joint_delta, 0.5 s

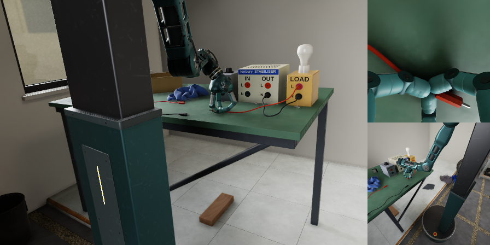R joints -25 17 78 -42 -98 -88, 466 96 -2, 1 -2 -100, -31 95 -3, 1, tips 0 -7 130, 7 4 136, -9 5 135. Torso joints 804. Base. Camera -435 -523 305, 70 65 -30, 66 -74 -8

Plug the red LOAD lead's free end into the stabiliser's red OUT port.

R499501497500501502506t500508495i475486478m524486480 B500500500
